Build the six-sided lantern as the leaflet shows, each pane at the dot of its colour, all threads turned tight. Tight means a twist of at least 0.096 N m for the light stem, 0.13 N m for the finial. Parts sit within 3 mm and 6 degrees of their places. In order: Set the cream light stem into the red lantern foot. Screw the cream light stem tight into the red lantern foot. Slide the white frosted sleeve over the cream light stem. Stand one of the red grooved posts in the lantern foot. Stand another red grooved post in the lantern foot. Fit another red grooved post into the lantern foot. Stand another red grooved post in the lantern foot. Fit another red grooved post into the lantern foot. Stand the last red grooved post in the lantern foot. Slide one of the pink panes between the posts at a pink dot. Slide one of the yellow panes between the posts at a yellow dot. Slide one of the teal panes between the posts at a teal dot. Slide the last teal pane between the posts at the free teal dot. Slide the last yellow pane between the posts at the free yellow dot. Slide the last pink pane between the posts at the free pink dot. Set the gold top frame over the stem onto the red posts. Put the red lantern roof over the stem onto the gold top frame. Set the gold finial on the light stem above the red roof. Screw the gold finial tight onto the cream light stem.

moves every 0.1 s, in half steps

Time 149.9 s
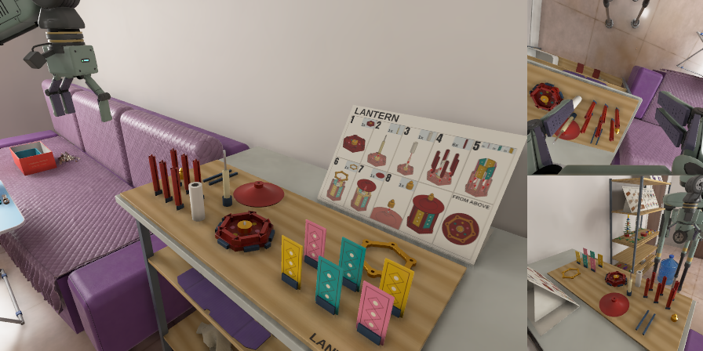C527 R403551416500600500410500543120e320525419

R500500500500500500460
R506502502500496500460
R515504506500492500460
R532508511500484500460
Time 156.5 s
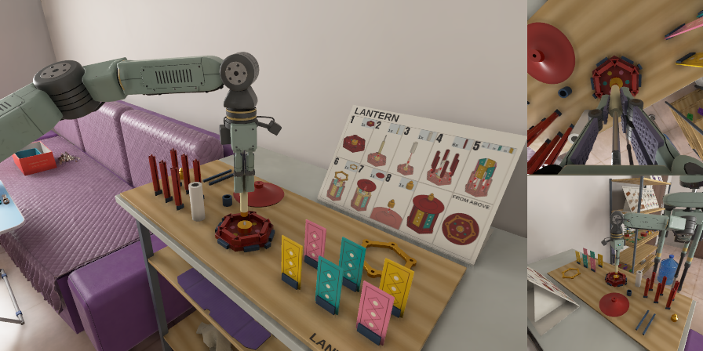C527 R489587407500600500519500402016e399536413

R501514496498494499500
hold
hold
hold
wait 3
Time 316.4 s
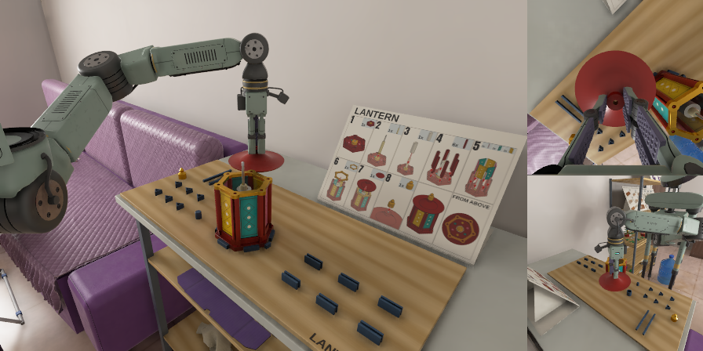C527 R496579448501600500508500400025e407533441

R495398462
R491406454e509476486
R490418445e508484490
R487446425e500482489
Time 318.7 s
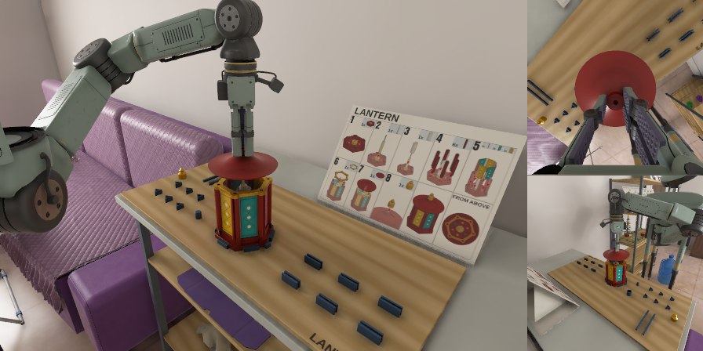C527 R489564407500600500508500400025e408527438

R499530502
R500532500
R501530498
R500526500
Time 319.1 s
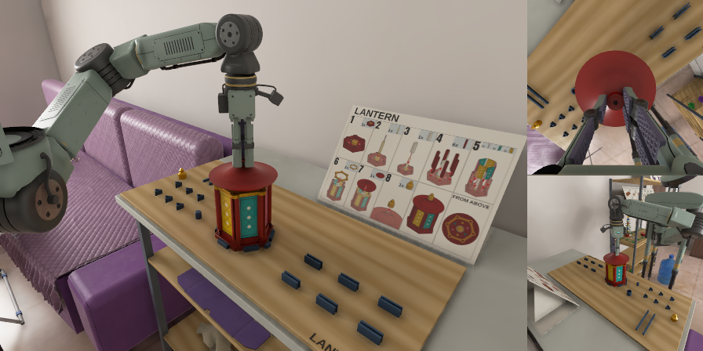C527 R489571407500600500508500400025e407530440

R500522500
R500514500
hold
hold
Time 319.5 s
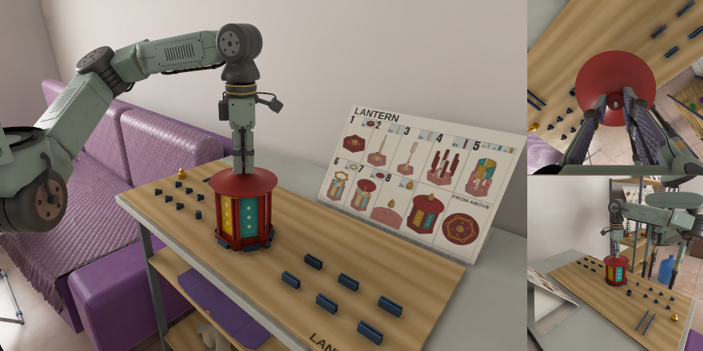C527 R489574407500600500508500400025e407531440

hold
R500498500500500500514
hold
R500496500
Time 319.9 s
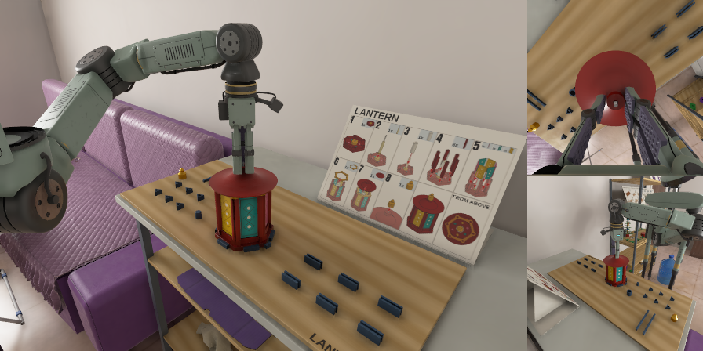C527 R489574407500600500508500400035e407531440

R500494500
R500480500
R499466502500500500510
R494456511500498500500
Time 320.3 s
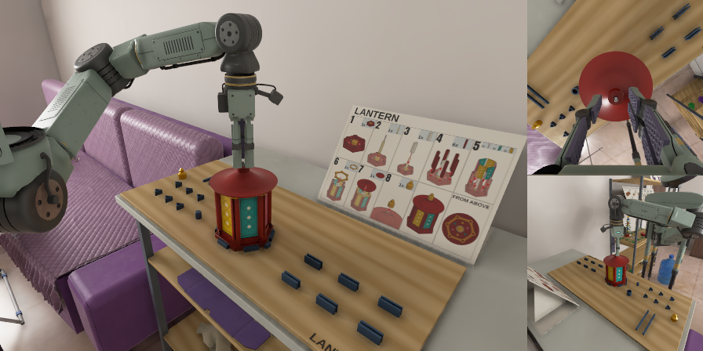C527 R489569407500600500508500400046e407529439

R483456524500492500500
R466468547500482500500
R451488570500474500500
R440498589500468500500
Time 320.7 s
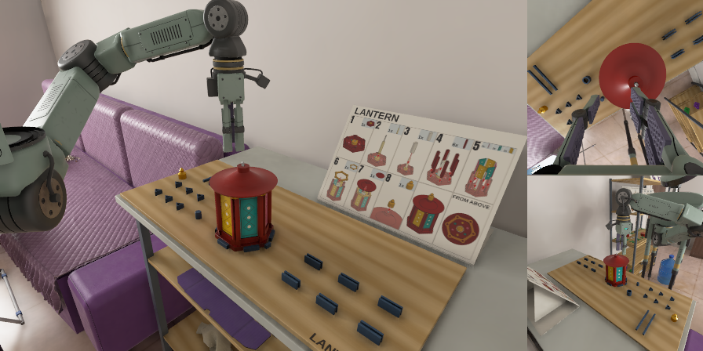C527 R481564418500600500521500402050e399528439

R436502596500466500500
R432506599500464500500
R432512599500464500500
R434520595499464502500
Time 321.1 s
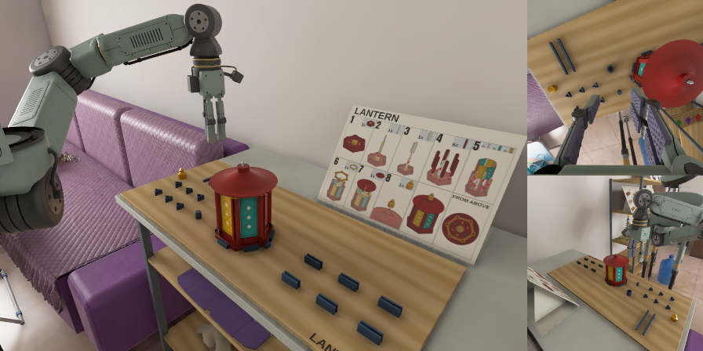C527 R467566438501600499545499411050e382531439

R435528591501464503500
R437540592501464503500
R441550587502464501500
R445558582502464501500e451538499
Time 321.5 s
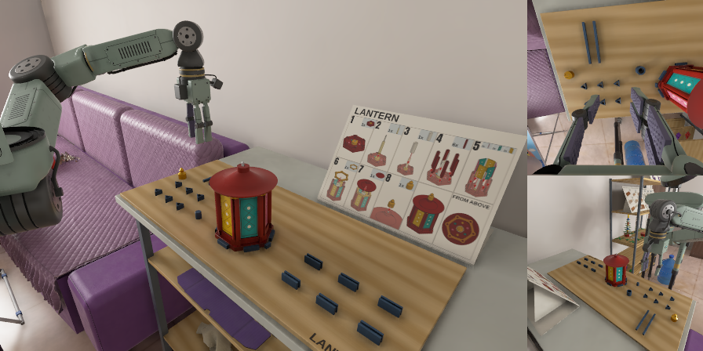C527 R454574456500600500567499426050e370536438

R445566580502464501500e456540499
R447572576500466500500
R447574576500466500500
R447572576502466501500
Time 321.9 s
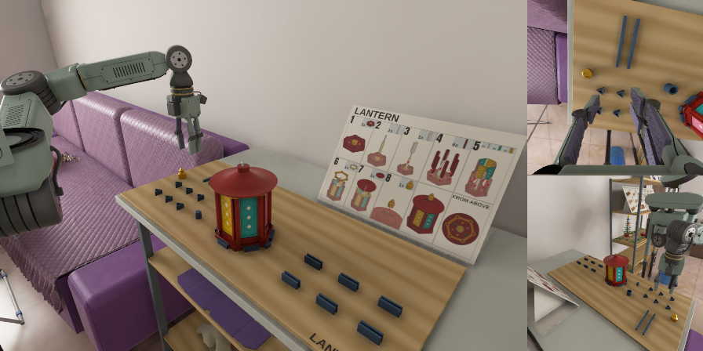C527 R444587470500600499581499442050e362544438

R449572575502466501500
R455564567502470501500
R461556554502474501500
R474544537502482501500
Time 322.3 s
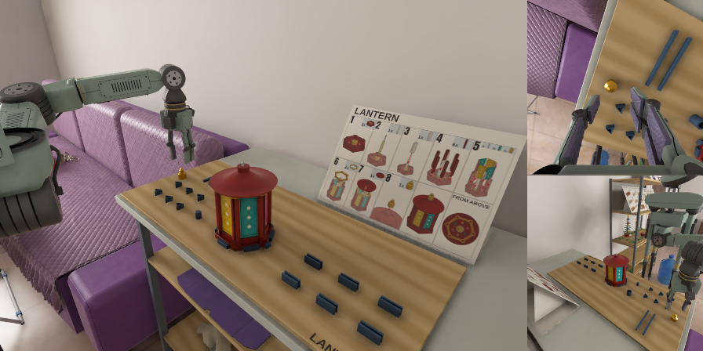C527 R434601483500600499592500461050e357550438

R489530519
R498514506500498500500
hold
R501500498
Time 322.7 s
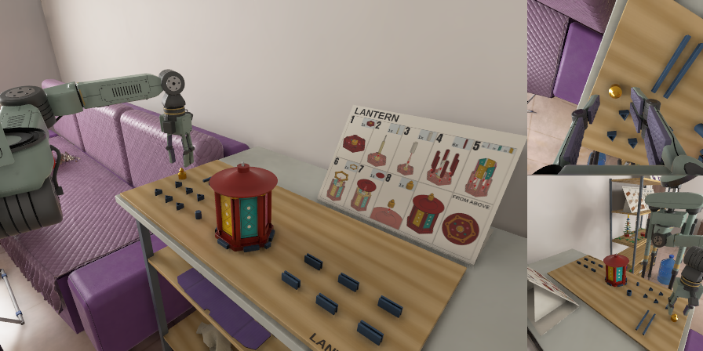C527 R433605486500600499594500465050e357552438

R501500498
hold
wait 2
R500514500
R500530500
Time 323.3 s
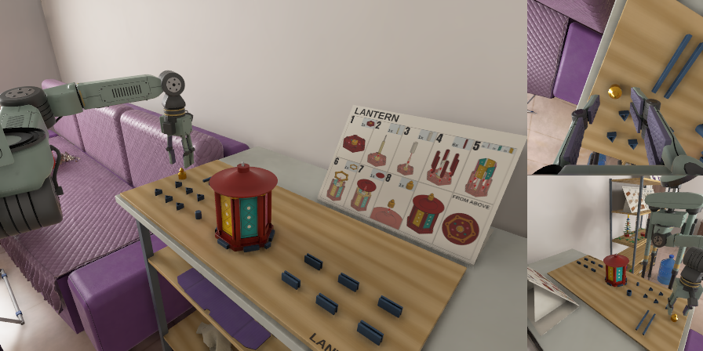C527 R433607486500600500593500464050e357552438

R500548500
R501554498500500500460
R499546497500500500460
R498532499500500500460
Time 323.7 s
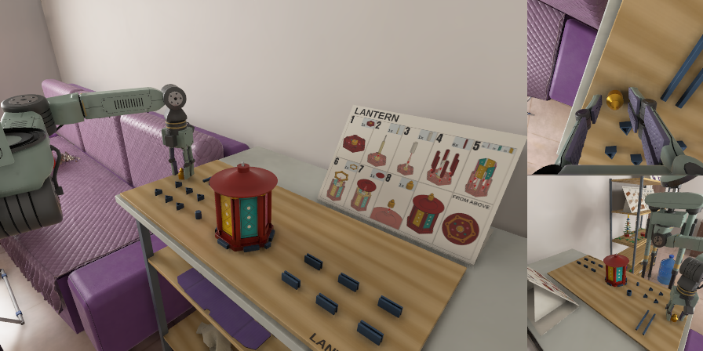C527 R433616485500600500593500464039e356557438

R500514500500500500460
R500506500501500498465
hold
R500500500500500500500
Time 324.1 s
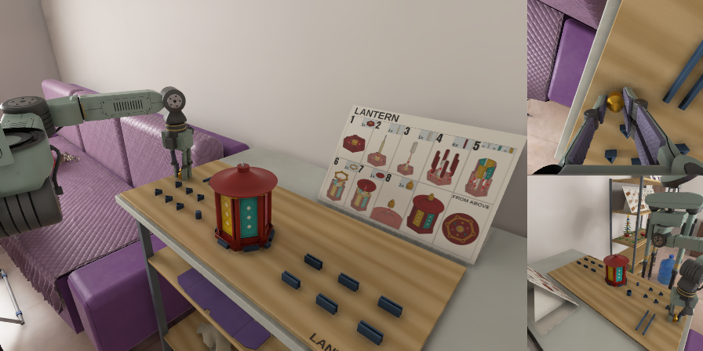C527 R432617486501600500593499464025e355558438

hold
hold
R500484500
R503466497500498500500
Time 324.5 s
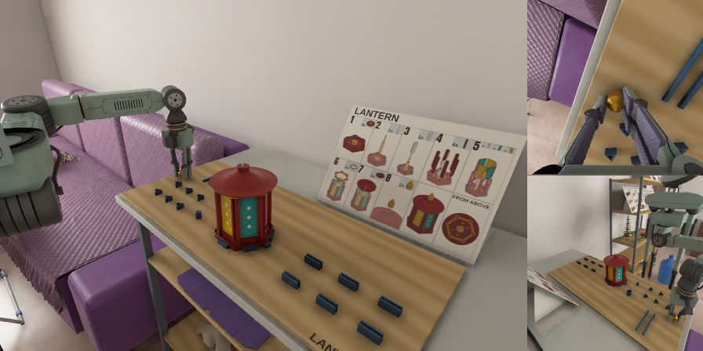C527 R433615486500600500593500465025e356558438

R513446481500492500500
R526434463500486500500
R536424447500480500500
R544422437500476500500
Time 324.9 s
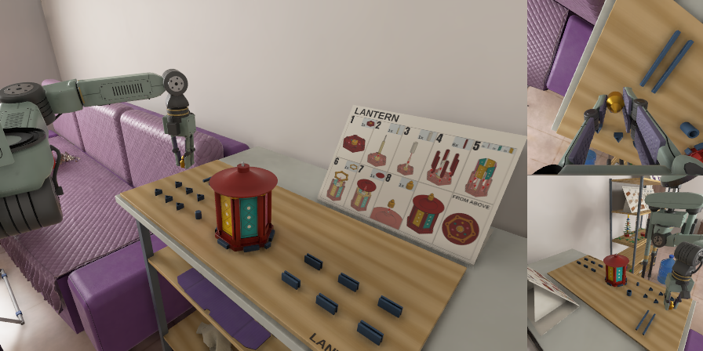C527 R438602477500600500597500475025e357550437

R549420430500474500500
R549422428500472500500
R547424430497472501500
R549424430497472501500e536452496
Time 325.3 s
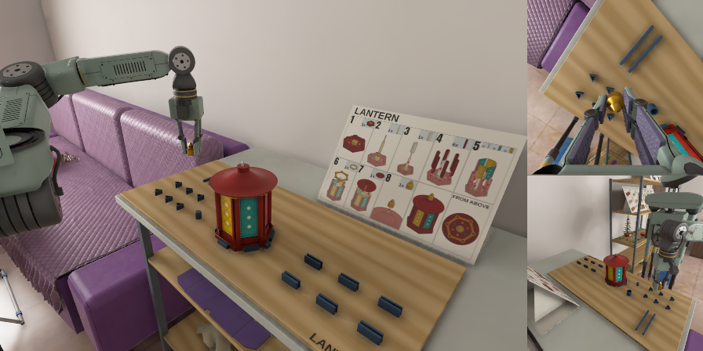C527 R448585463500600500600500495025e362539436

R551426429498472499500
R553432424498472499500e540466500
R555440418500472500500e547476504
R558448415500472500500e554476505
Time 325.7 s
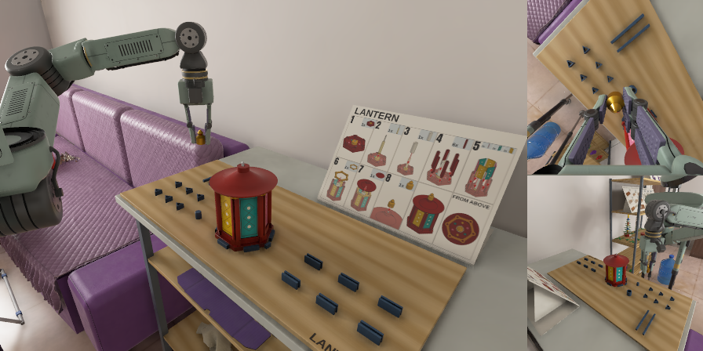C527 R460572447500600501599500514025e371531436

R562458412500470500500e561486509
R562468410498470499500e565488509
R565482409498470499500e572498513
R566490407498472499500e576494508
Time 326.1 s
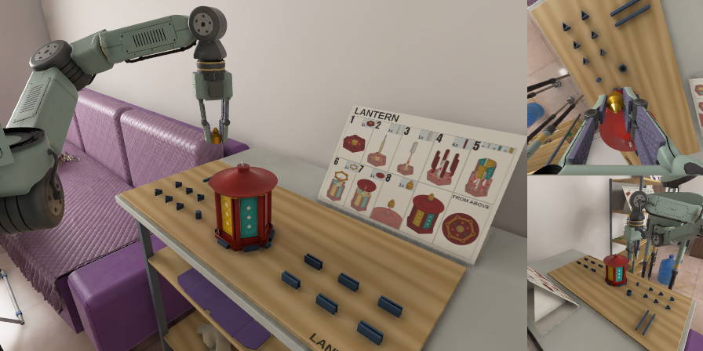C527 R473566429500600500594500535025e384528438

R567498403498472499500e584502509
R562500410500474500500e579494499
R555500420500476500500e573494497
R545500433500480500500e566504499
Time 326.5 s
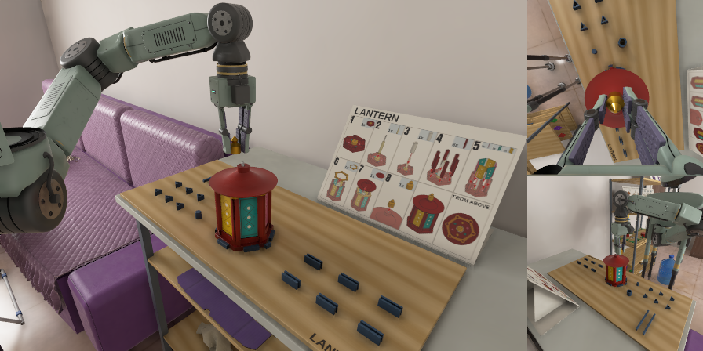C527 R486566411499600501586500551025e401527438

R532504454499486497500e546512502
R518508475499492497500
R507506492
R503502497
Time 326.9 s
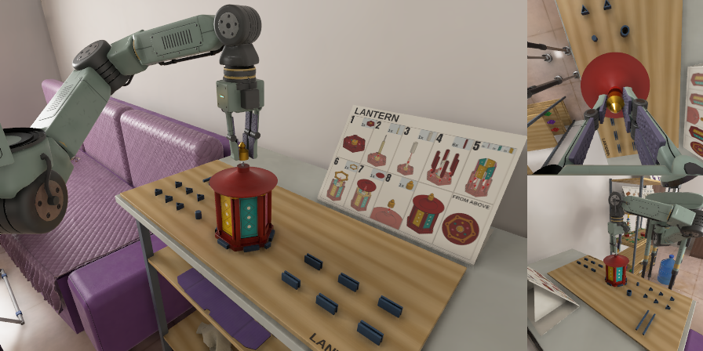C527 R489567407500600500583500555025e407528438

hold
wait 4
R498508499
R498518499499500502500
R500520500
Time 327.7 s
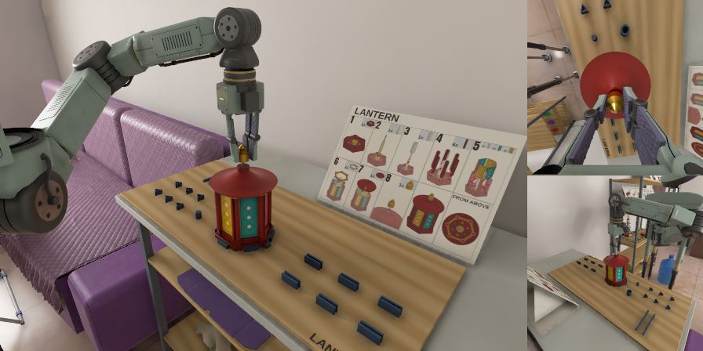C527 R489569406500600500583500555025e407529439

R502514501500508500500
R500508500500544500500
R500502500500584500500
R500502500500606500500e527552520
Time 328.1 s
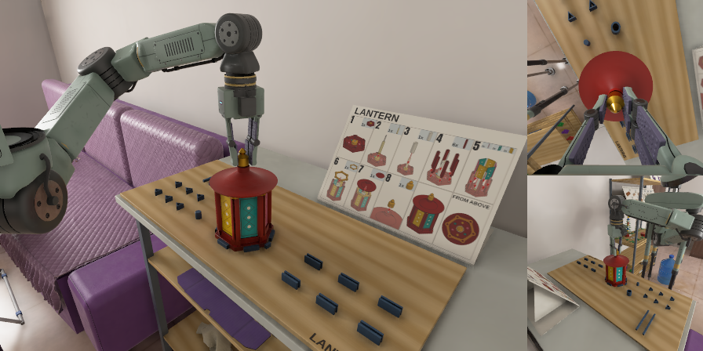C527 R489570406500600500593500538025e409533441

R500502500500610500500e522544516
R500502500500612500500e510522508
R502502501500612500500e500500500
R502502501500612500500e499502502
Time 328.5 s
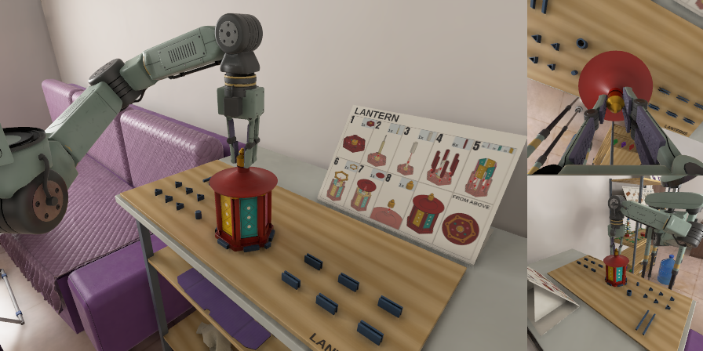C527 R489570406500600500589500453025e412538443

R502502501500612500500e496498501
R502502501500610500500e501508503
R502502501500612500500e497502501
R502502501498612499500e499504502
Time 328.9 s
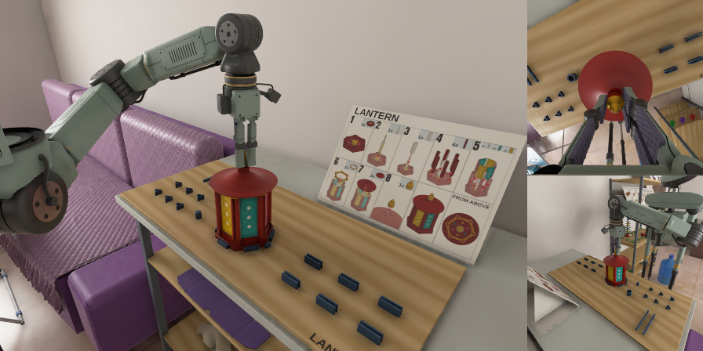C527 R489570407500600500528500404025e412538443

R500502500498610499500e496498501
R500502500500610500500e498498499
R500502500500610500500e499504502
R500502500498612499500e502504501
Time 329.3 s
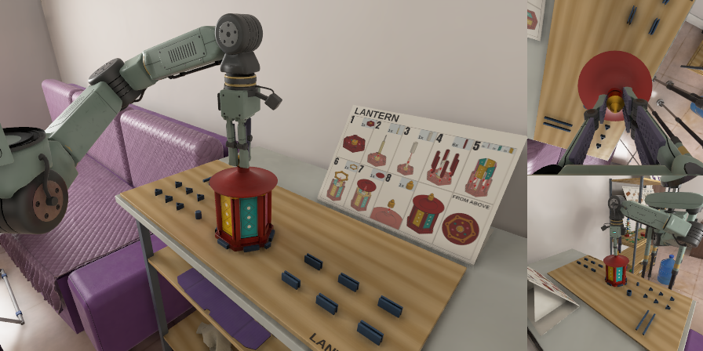C527 R489570407500600500461500408025e412538443

R500502500498610499500e501506503
R500502500500610500500e498498499
R500502500500612500500e500500500
R500502500500610500500e498498499
